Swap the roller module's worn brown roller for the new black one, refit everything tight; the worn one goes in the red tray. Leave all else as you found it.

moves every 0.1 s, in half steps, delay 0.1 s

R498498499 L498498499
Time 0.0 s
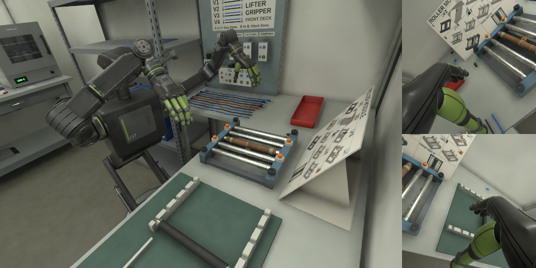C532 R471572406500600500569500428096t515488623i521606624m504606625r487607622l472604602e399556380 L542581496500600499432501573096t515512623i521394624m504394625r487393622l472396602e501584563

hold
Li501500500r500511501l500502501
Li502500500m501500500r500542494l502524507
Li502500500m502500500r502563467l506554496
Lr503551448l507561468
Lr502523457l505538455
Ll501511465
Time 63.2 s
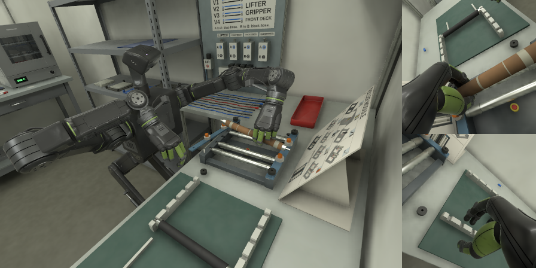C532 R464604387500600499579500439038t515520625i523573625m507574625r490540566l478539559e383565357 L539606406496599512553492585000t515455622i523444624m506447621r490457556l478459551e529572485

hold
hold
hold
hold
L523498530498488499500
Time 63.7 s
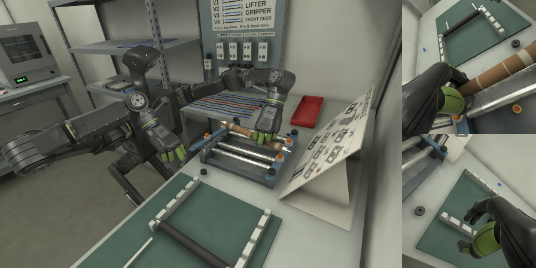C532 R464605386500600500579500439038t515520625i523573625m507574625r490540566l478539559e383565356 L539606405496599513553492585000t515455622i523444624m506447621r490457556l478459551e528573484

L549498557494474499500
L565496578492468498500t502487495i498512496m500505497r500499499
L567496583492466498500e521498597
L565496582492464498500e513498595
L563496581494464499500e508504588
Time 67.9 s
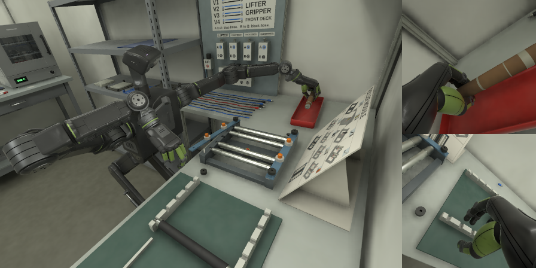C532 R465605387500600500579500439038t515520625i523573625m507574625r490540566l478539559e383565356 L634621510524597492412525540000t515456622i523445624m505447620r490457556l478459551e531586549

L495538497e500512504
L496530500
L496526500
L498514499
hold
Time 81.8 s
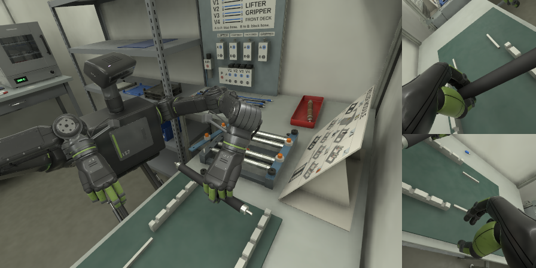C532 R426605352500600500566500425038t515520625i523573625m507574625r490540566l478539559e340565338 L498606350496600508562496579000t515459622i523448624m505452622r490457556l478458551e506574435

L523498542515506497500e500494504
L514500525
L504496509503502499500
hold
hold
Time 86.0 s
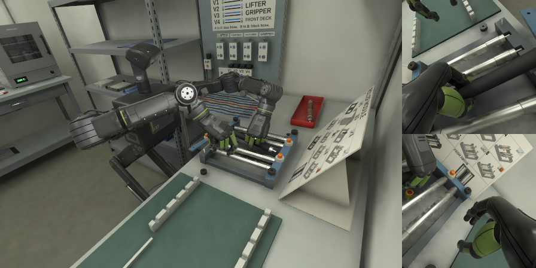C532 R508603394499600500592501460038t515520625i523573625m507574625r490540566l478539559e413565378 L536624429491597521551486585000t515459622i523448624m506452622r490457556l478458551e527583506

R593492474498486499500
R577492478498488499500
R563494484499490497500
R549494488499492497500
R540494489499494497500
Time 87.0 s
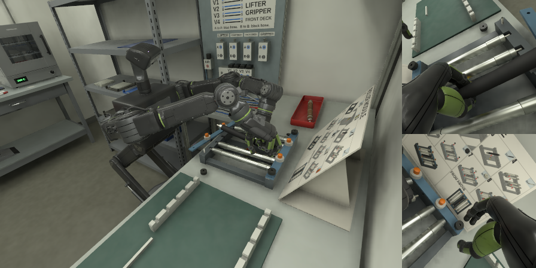C532 R536601385500600500596500474038t515520625i523573625m507574625r490540566l478539559e438570389 L536624429491597521551487585000t515460622i523448624m507452622r490457556l478458551e528583507

L503498499
L505498496501500498500
L506498494
R497498501 L507498495499500497500
L507500495
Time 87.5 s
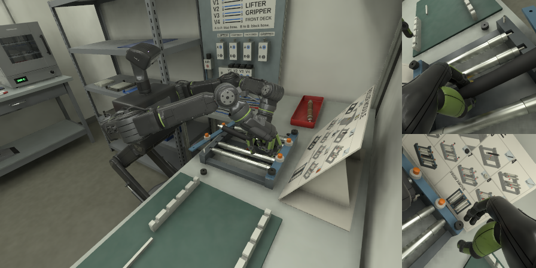C532 R536601385500600500596500474038t515520625i523573625m507574625r490540566l478539559e438570389 L537624428491597521551486585000t515460622i523448624m507452622r490457556l478458551e527583505

L506500497498500499500t501483493m498507496
L506500497498500499500
L506500497497500496500
L505502496497500496500
L504504497497500494500
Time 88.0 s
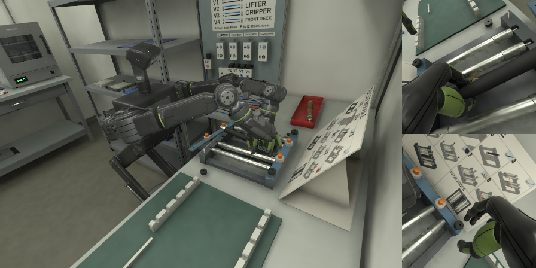C532 R536601385500600500596500474038t515520625i523573625m507574625r490540566l478539559e438570389 L540625426493598520551486585000t515459622i523448624m507452622r490457556l478458551e526584503

L503504499495500493500
L502500501e501494503
hold
hold
hold
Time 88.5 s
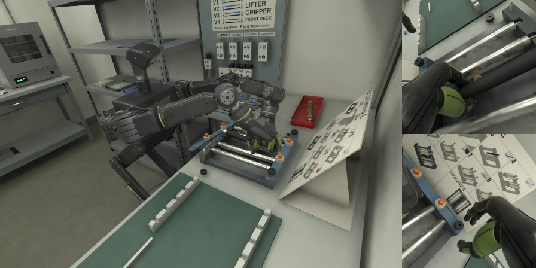C532 R536601385500600500596500474038t515520625i523573625m507574625r490540566l478539559e438570389 L541626426497599517550487585000t515459622i523448624m507452622r490457556l478458551e526583504

hold
L499500502496500500500
L501504503489502499500
L503506504488502501500
L501504503491502500500t502483494i498510497m498508496
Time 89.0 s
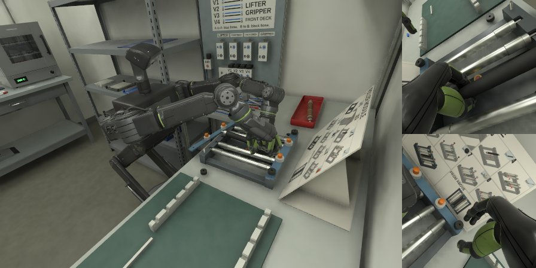C532 R536601385500600500596500474038t515520625i523573625m507574625r490540566l478539559e438570389 L541627425498599512551491586000t515459622i523448624m507452622r490457556l478458551e528584506

L499504502491500500500
L497502501489500499500
L497502501491500500500
L497502501491500500500t501481492i498512495
L497502501494498499500
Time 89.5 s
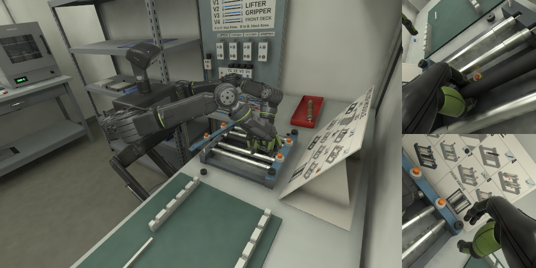C532 R536601385500600500596500474038t515520625i523573625m507574625r490540566l478539559e438570389 L542629425498600504551498586000t516460623i524447625m507453622r490457556l478458551e530586511

L496500500495496497500m497508495
L496500498t501483493i497509496
L497500501497500496500
hold
hold
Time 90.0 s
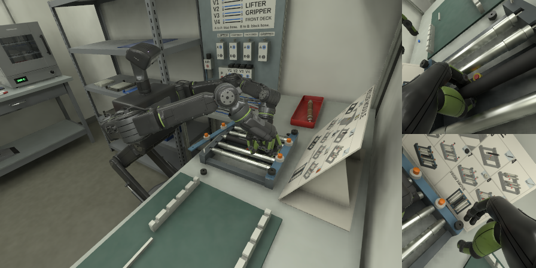C532 R536601385500600500596500474038t515520625i523573625m507574625r490540566l478539559e438570389 L541630424501600500550500587000t516459622i525448624m507453622r490457556l478458551e531587514

Lt501482493i497510497m498509495
hold
R493498505 Lt501486495i497508497m499506496
R472500524500504500500 Lt501495499i499503499m502502499
R445504544500510500500 L497492501t501501500i500500499m503498500
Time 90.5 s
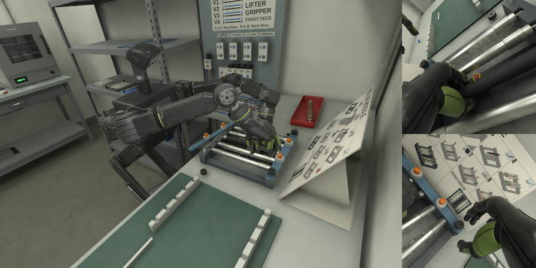C532 R535601386500600500596500473038t515520625i523573625m507574625r490540566l478539559e438570388 L541630424501600500550500587000t516460623i524447625m505453622r490457556l478458551e531587515

R427506557500512500500e442474474 L496486500t500503499i501497499m502496500
R420508562500512500500e441472480 L496482498t500504499i500496499m501495500
R419508563500514500500 L496478498t499519501i500482500m502476502r500502504l501502502
R418508565502514501500 L496476498t499523501i500482501m502473501r500501504l500501503
R421508564502514501500 L498472499t499523501i499487501m500475500r500502507l501502505
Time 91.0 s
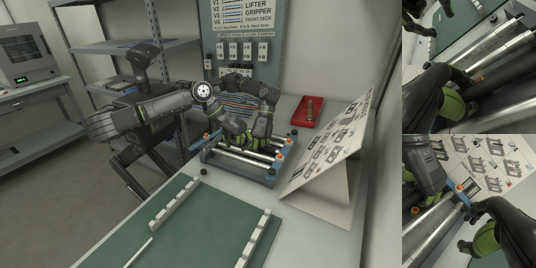C532 R516604402501600499592499462038t515520625i523573625m507574625r490540566l478539559e423564382 L541627424501600500550500587022t515473623i525435625m508437624r490459558l478459552e531586514

R421508564501514503500 L496468498t500507500m499480500l500501503
R419508563501514503500 L496458498500500500500t500498500m498484501r500500504l501502503
R419508563502512501500e476474508 L498450499t500494500m498499501r500500502l501501503e491472491
R422508563502512501500 L499446502m499509502r500500502
R424506562501514503500 L496446503m500511502r500500502
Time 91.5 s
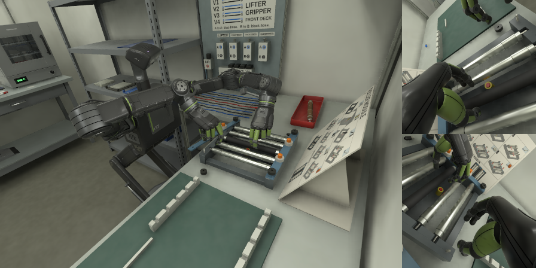C532 R494607419501600500587499451038t515520625i523573625m507574625r490540566l478539559e413558382 L541616424501600499550500587045t515482624i524427625m506416624r490460564l479461558e529581512

R438506553501512503500 L499450502m500507501l500500501
R450504544499508502500 L499458502m500503500
R459502535499506502500 L500474500
R467502528502506501500
R480500517
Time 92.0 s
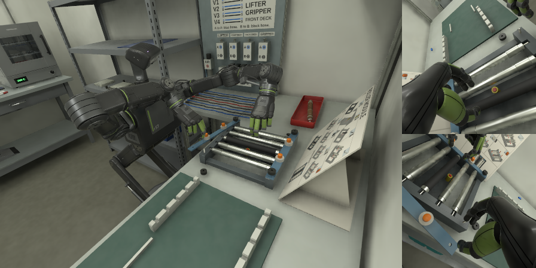C532 R479608431501600500582499443038t515520625i523573625m507574625r490540566l478539559e411552385 L541606424501600499550500587040t515481624i524427625m506426626r490459566l479461559e527576510

hold
hold
hold
R487524507492520494500e520478526 L489500537t500498500i499502499m500502499
R478546511485540485500 L479502575t501490499i499506499m500506498r500500498l500499499
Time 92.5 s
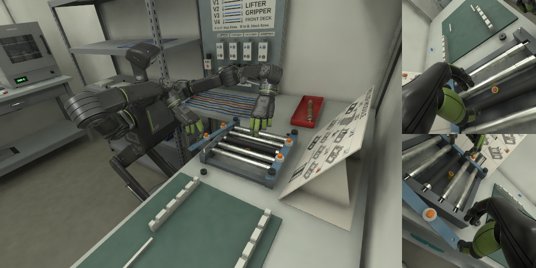C532 R478609432501600500580499440038t515520625i523573625m507574625r490540566l478539559e411552385 L541606424501600500550500587039t515481624i524427625m506426625r490459566l479461559e527576510

R484544514487534486500 L475500598t500498500i500502500m500502500r500501500l500499500e522500613
R493536510492520494500 L473500603t501489498i500505499m500505499r500500498l500499499e514500611
R496530500496510498500 L472502600t499503501i500498501m500499501r500500501l500500501e506504609
R497526496 L471504598e499510606
R500524496 L470504600i500497501e492514600
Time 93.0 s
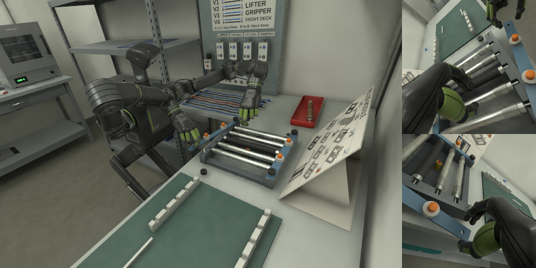C532 R475620433507599491565488425038t515520625i523573625m507574625r490540566l478539559e421547394 L534607451502600499550500587028t515474624i524431625m506430625r490460565l479461559e532576538

R501520498 L471502598501500503500e486516595
R500512500 L477500583e484512577
L481500567
L484500552
L486500540
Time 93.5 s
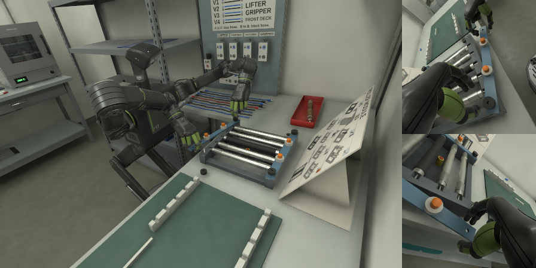C532 R476624433507599491565488425038t515520625i523573625m507574625r490540566l478539559e424549394 L529609473501600499549501587034t515478624i524429626m506429625r490460566l479461559e528580562

L491498522
hold
hold
hold
hold
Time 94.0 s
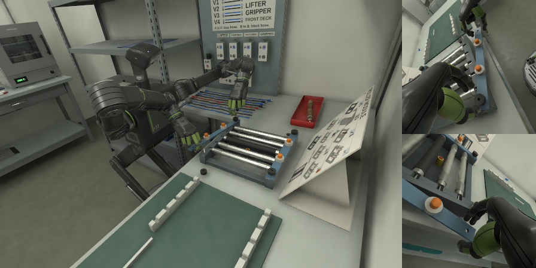C532 R476624433507599491565488425038t515520625i523573625m507574625r490540566l478539559e424549394 L527609477501600499549500587034t515478624i524429626m506429625r490460566l479461559e526582567

hold
R496498498
L496496498
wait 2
L498498499
hold
Rt500506500i500495500m500495500 L498498499500480500500
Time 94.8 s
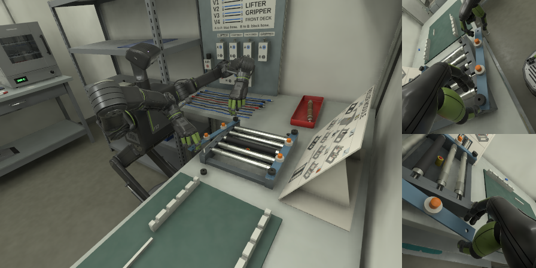C532 R476624433507599491565488425038t515520625i523573625m507574625r490540566l478539559e424549394 L527609477500600499549500587034t515478624i524429626m506429625r490460566l479461559e527582566

L498498499500446500500
Rt500506500i500495500m500495500 L496498500500420500500
Rt500505500i500495500m500495500 L496496500501406498500e477482535
R496498498t500503499i500498500m500498500 L496496500500402500500
Rt501510497i500495499m499496498r500500498l501500499 L496496498500402500500
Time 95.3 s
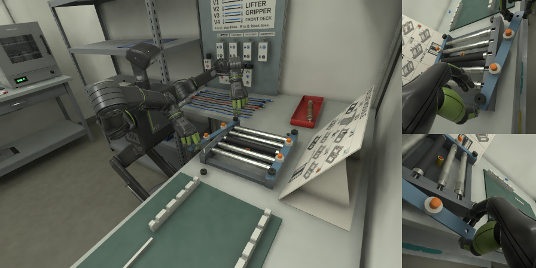C532 R476624433507599491565488425026t515527625i524567626m507567626r490540566l478539559e424549394 L528609477501600500489500599034t515478624i524429626m506429625r490460566l479461559e523580573

R498494499501500503500t501518494i499492497m499493496r500500497l501500497 L496498498500400500500
R500482500503500508500t502521493i499490497m499491496 L497496496500398500500e501446460
R504470497504500514500m500490497r500500497l501500497 L497498496500396500500
R508460493504498518500i499489497r500500497 L498496499501396498500
R516462486504492518500t502519494l501501498 L498498499502396501500e500432410
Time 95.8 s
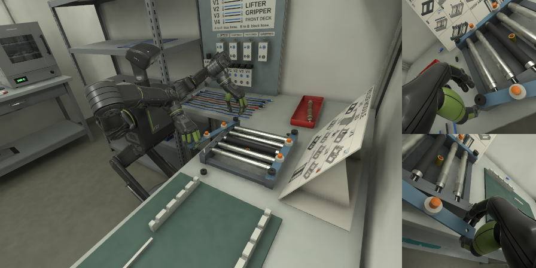C532 R476620433500600493566495425023t515529624i524567625m506567625r490540562l479539556e422548393 L527609477500600500413500549034t515478624i524429626m506429625r490460566l479461559e522569566

R527478474503484511500i498489497r500500497l500500498 L498498499502396501500
R537494465501480503500 L498498499503402499500e481434408
R539500464501478498500r500501497l500500498 L498498499503418499500e469436425
R535498469501478498500 L497496501501434498500e467446442
R527496474498482499500 L497496501500446500500
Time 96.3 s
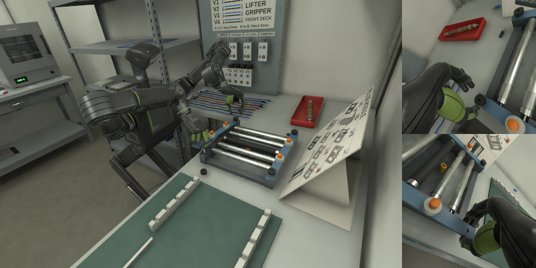C532 R485616425494600494577501437023t515529624i523566625m507567625r491541558l479539553e418552388 L527608477500600500406500466034t515478624i524429626m506429625r490460566l479461559e519551544

R518498483498488499500r499501499l500501499 L499498502500460500500
R509498491 L499500502502480501500
hold
Rr500501499l500501499
hold
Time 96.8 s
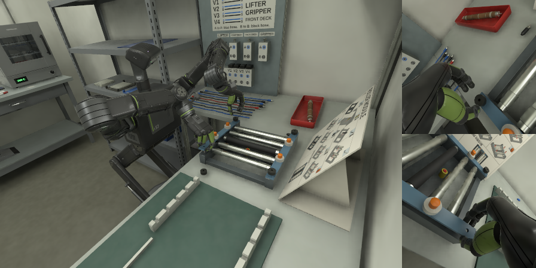C532 R488616421494600493582500442023t515529624i523567625m507567625r490542557l479540552e417555385 L527609477500600500417500444034t515478624i524429626m506429625r490460566l479461559e516548537

hold
hold
R497500501501500498500 L497498501
R497506501504500497500
R497508501504500497500
R497508501504500497500
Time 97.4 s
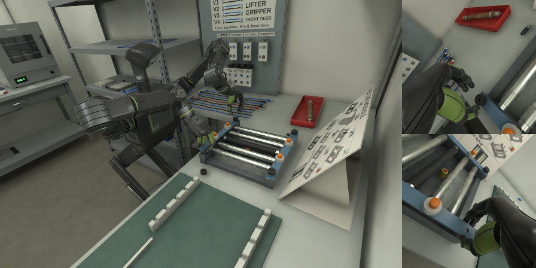C532 R488617421496600494582500442023t515529624i523567625m507567625r490542556l478541551e416556384 L527609477500600500417500445034t515478624i524429626m506429625r490460566l479461559e516548537

R497508501504500497500
R497510501504500497500
R497508501504500497500
R497508501504500497500
R498508499504500497500
